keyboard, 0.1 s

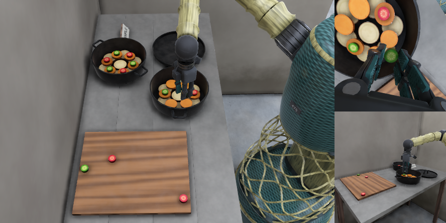R 68 1062 970, 0 100 0, 48 0 -88, 29. Base. Camera 1993, 0 78 63, 100 0 0

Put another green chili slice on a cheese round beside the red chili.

> d2 f3 w5 x1
